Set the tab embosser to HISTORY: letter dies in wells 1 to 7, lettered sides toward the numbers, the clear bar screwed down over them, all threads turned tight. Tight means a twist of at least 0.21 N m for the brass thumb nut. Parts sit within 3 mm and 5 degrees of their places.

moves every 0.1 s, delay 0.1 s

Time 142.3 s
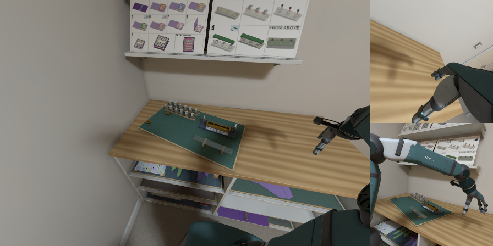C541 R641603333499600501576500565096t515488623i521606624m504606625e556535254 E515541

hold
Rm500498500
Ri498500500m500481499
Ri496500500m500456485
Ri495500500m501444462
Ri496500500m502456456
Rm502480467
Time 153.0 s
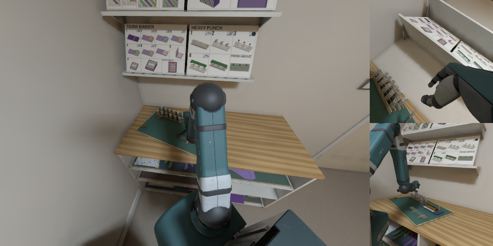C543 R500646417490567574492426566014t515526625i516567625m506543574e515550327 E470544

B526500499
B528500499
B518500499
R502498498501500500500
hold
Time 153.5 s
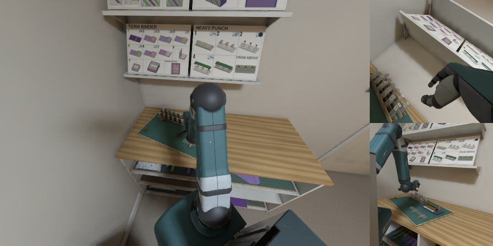C543 R500646417491567573492426567014t515526625i516567625m506543574e516550326 E470543

hold
hold
hold
hold
R499503508494501505500
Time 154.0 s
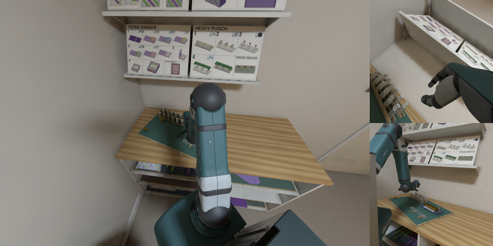C543 R500646417491566574492425566014t515526625i516567625m506543574e515550327 E470543

R498507518487502511500
R498510525481504515500
R497511528478506518500
R497513530477508519500
R497514530477509518500
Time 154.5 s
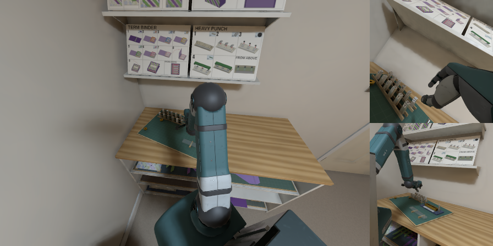C543 R498650426479579557509444582014t515526625i516567625m506543574e516550327 E470543

R497514530477510517500
R498515529478511516500
R498518527481511514500
R499521522484510511500
R499522515489507507500
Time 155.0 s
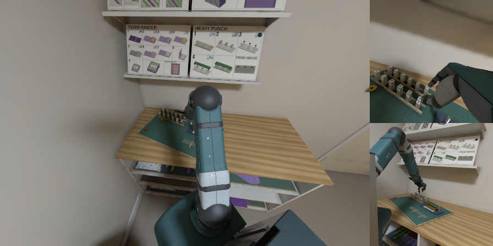C543 R496659440461587529537486592014t515526625i516567625m506543574e515557335 E470544

R500521509493504504500
R501517504497502502500
R501511501
R501506500
hold
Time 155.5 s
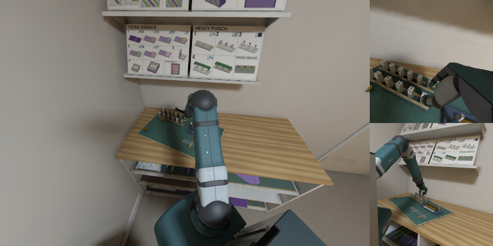C543 R495669445457587522545500589014t515526625i516567625m506543574e515564342 E470543

hold
hold
R499506500
R498512501
R498515502
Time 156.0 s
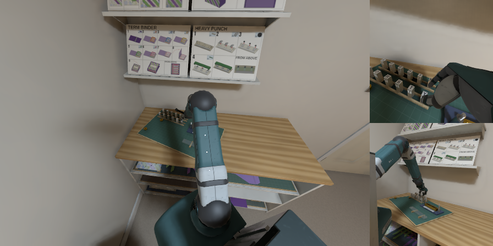C543 R495671445457587522545500590014t515526625i516567625m506543574e515565343 E470544

R498515503t500507500i500496500
R498512502
R499509501i500496500
Rt500506500i500495500
R500502500t500505500
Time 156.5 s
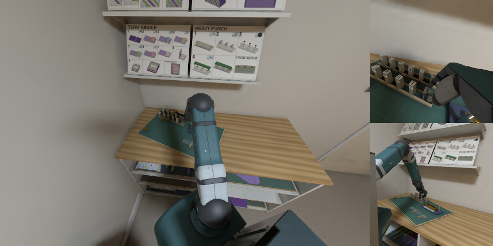C543 R494677446456587522544500590006t515533625i516564625m506543574e514569346 E470543

Rt500505500i500495500
R500500500t500503499i500497499
Rt500506497i501493497m500500498
Rt501510496i502489496m500500497
hold
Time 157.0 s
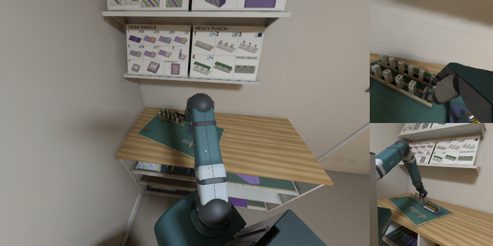C543 R494677446456587522544500590003t515534625i516561625m506543573e514569346 E470543

Rt501511497m500500497
R500498500m500500497
R501492500m500500497
R504487500500501500500
R515489503500503500500m500500497
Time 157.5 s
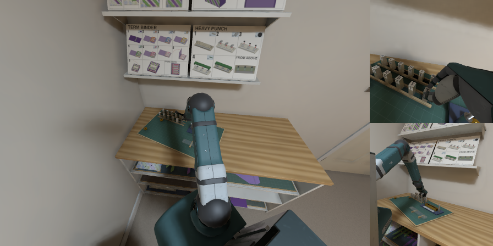C543 R494675446456587522545500590002t515535624i516561625m506544569e514569346 E470543

R526494506500505500500
R532498508500505500500
R531501507500505500500m500500497
R525504505500504500500
R518507504500503500500
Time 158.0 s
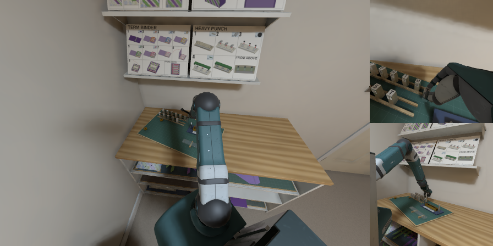C543 R508674449458587525552500585002t515535624i516561625m507544565e520568346 E470544

R510509503m500501498
R504508501
R502505500
R501503500
R500501500499497497500
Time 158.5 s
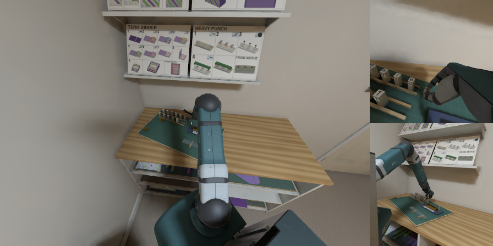C543 R511677450459587526553500585003t515535624i516561625m507545563e521571348 E470543

R499500501497493494500
R499499501496492492500
R499499501495491492500
R499500501496491492500
R499500501497491492500
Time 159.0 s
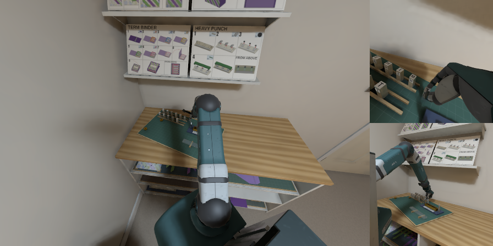C543 R511677450467593516542500591003t515535624i516561625m507545563e521571348 E470543

R499500501497491492500
R499500501497491492500
R498500501497491492500
R498501501498490492500
R499501501498490492500
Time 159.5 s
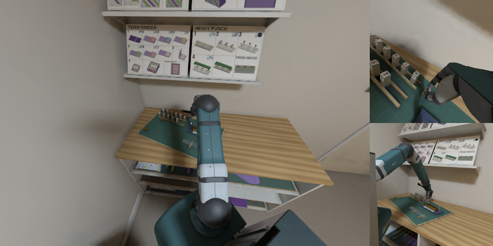C543 R511677450478597506526500597003t515535624i516561625m507545563e520572349 E470543

R499501500498490493500
R499501500499491493500
R499501500499490493500
R499501500499490493500
R499501501499491493500
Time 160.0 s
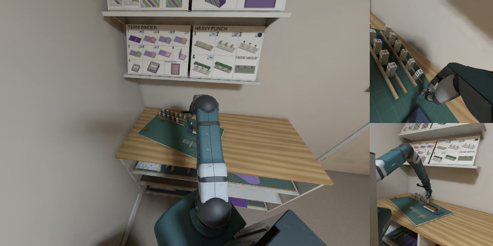C543 R511677450491600501508500600003t515535624i516561625m507545563e519573349 E470544

R499501500500494496500
hold
hold
R500501500499500500500
hold
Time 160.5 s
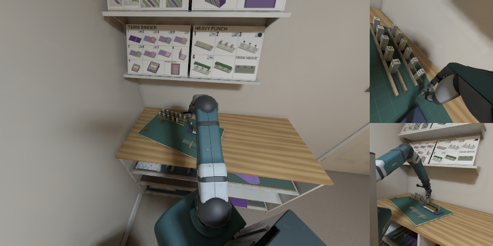C543 R511677450496600500501500600003t515535624i516561625m507545563e519573350 E470543

hold
R501491499
R503481497500501500500
R510472492500503501500
R518472484500505502500
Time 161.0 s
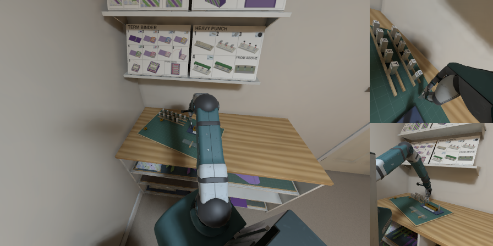C543 R512672449496600500502500600003t515535624i516561625m507545563e519571348 E470543

R527478476500508502500
R534486469500510503500
R537493466499511503500
R538497465499511503500
R539499466499511503500
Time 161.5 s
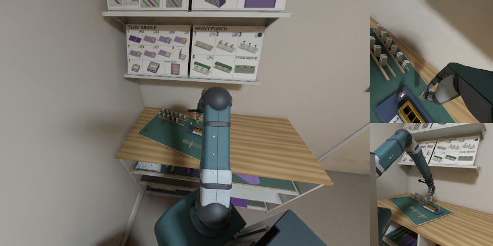C543 R529664433491600501520501598003t515535624i516561625m507545563e526556335 E470544

R539500466499511503500
R536500468500511502500
R532501472500510502500
R526503478500508502500
R520505483499506501500t502510497
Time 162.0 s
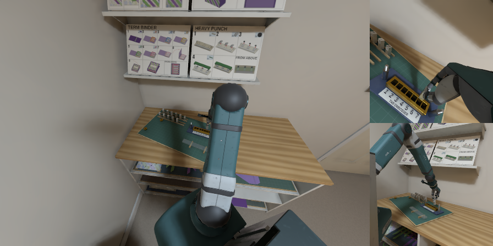C543 R544664419487599504537501593003t515535624i516561625m507545563e531551328 E470544

R513507489499504501500
R507508495
hold
R501502500
hold
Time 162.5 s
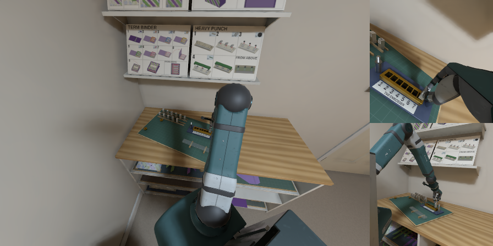C543 R549667415486599504541503591003t516535624i516561625m507545563e533550327 E470543

hold
R500502501501500500500
R499504502502500500500
R499506501
R499506501
R501508500
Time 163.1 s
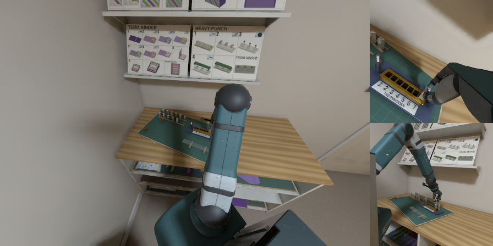C543 R548669415486599505541501591003t516535624i516561625m507545563e534551328 E470543

R502511499
R503512499500501500500
R503509500
R502505500
hold
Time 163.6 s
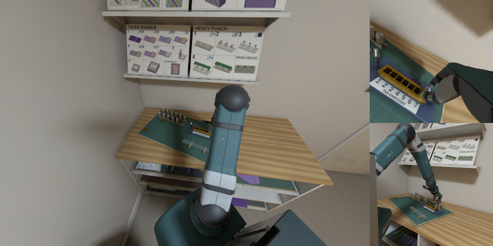C543 R549674415486599505542501591003t516535624i516561625m507545563e535554331 E470543

R500500500
hold
Rt501508498i500493498
Rt500503499i500498499
Rt500499500i500501500
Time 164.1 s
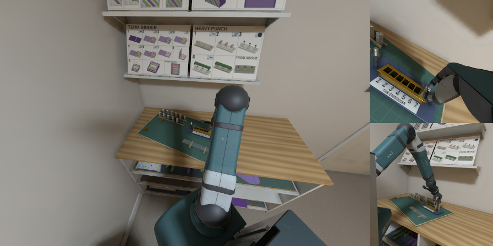C543 R549674415486599505542501591003t516535624i515561625m507545563e535554331 E470543

Rt500497500i500503500
Rt500496500i500504500
Ri500503500
Rt500496500i500501500m500500502
Ri500499500m500499506
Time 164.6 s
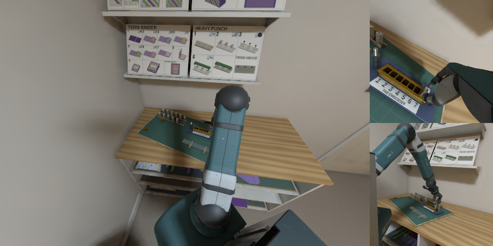C543 R549674415486599505542501591010t515530625i516566625m507545563e535554331 E470543

Rm500500507
R500498500m500497505
R500496500m500500506
R500496500
hold
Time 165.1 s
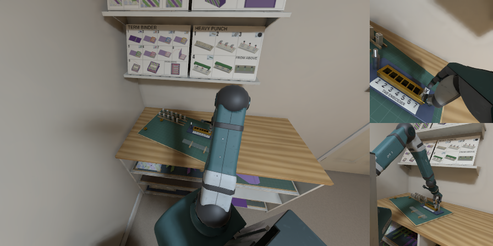C543 R549673415486599505542501591010t515529624i516565625m507543571e535553330 E470543

Rm500500502
hold
R500499500t500497500i500503500
R500490500
R498479501t500498500
R488473506502500502500
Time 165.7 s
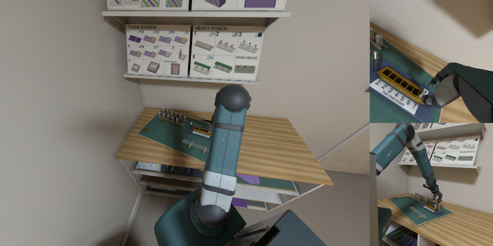C543 R549670415486599505542501591014t515526625i516567625m507543574e534552329 E470543

R476473512503500503500
R465481519504499505500
R457491523505499506500
R452498525505500507500
R451499525505500508500
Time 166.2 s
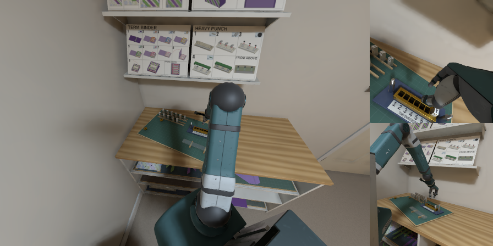C543 R533661424479597512542498591014t515526624i516568625m507543574e529550327 E470544

R451500524505500508500
R451500525506500508500
R451501525506500508500
R451501525505500508500
R451501525504500509500
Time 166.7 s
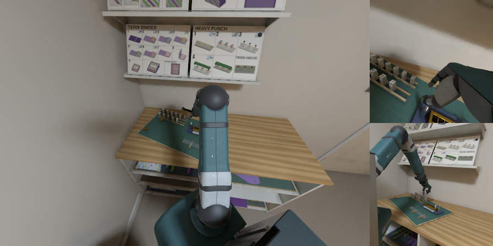C543 R508661438465592520542496591014t515526624i516568625m507543574e521555334 E470543

R451501525504501509500
R452501525504501510500
R452501525504501510500
R454502524504501509500
R457504522503501509500
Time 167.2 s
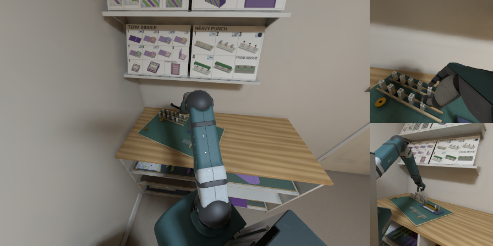C543 R483661451451583526544498590014t515526624i516568625m507543574e511564342 E470543

R463509519502501508500
R470513516502501507500
R480518511502501505500
R487520507
R493518504501500501500
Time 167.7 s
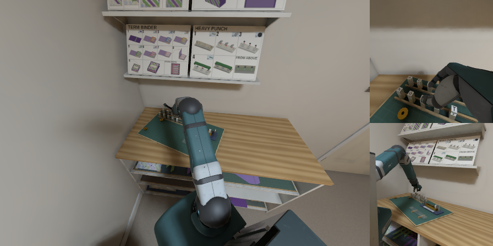C543 R466667460442576529545500589014t515526624i516568625m507543574e504575349 E470543

R498514501
R500507500
hold
hold
hold
R498508501500500501500
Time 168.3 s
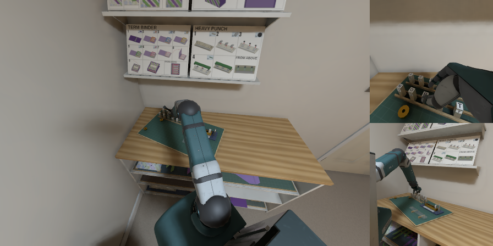C543 R465672460441575529545500589014t515526624i516568625m507543574e503580351 E470543

R496514501t500506500i499496500
R496516501500500501500
R497511502t500506500i500496500
R499506501501500501500t500505500i500495500
R499502500t500505500
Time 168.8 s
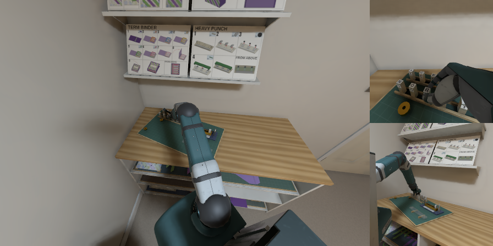C543 R463678461440575530545500589007t515532625i515564625m507543574e502584353 E470544

Rt500505500i501495500
Rt500502499i500498499
Rt500505498i501494498m500500499
Rt500509497i501490497m500500497
Rt501510497i502490497
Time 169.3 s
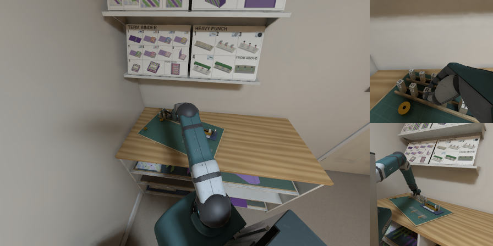C543 R463678461440574530545500589003t515534624i515561625m507543574e502585353 E470543

Rt501510497m500500497
R500498500t501511497m500500497
R500489500i501490497m500500497
R501477499m500500497
R506466494500501500500
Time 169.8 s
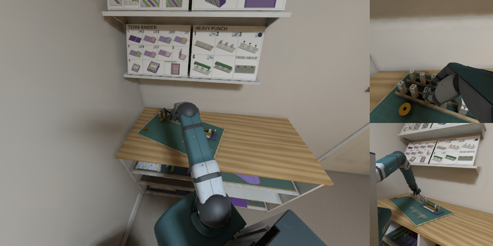C543 R463675461440574530545500589002t515535624i516561625m507543569e502584352 E470543

R512463488t501510497m500500497
R523471477500503500500
R533483466500504500500
R538493461500505500500m500500497
R537501461500505500500
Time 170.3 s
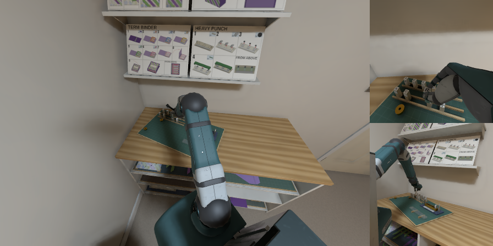C543 R475661450441574534549500587002t515535624i515561625m507543566e507567344 E470543

R532515467499504500500
R525527474499503500500m500501499
R515533485499502500500
R507531493
R503523498
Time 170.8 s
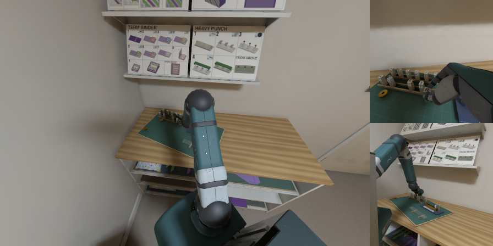C543 R488673436443574537554500584003t515535624i515561625m507544563e512564342 E470543

R501515499
R501509500500500500500
R500504500500500499500
R500501501498497496500
R499499501496495492500
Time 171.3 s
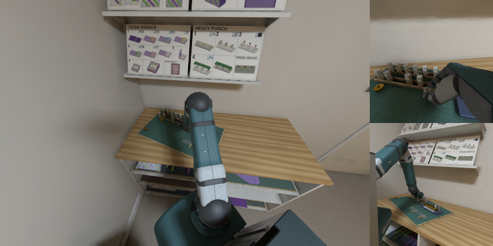C543 R488678436445576535553500585003t515535624i515561625m507544563e511567344 E470543

R499499501495493491500
R499499501494493491500
R499499501495492491500
R499499501496492490500
R499499502496491491500
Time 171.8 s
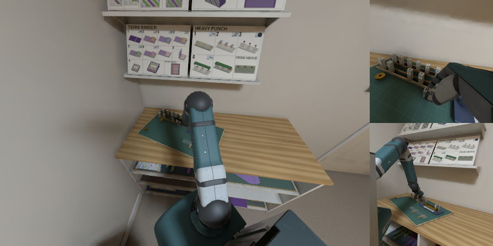C543 R488678436454586523543499590003t515535624i515561625m507544563e511566343 E470543

R499499502496491491500
R499500501496491491500
R499500501497491491500
R498500501497491491500
R498500501498491492500
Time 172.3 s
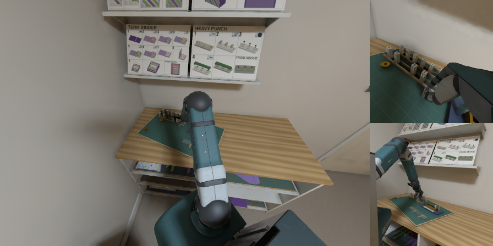C543 R488678437466593510527499596003t515535624i515561625m507544563e511566343 E470543

R498500501498490492500
R499500501498490492500
R499501501499490492500
R499501500499490492500
R498500500499490492500
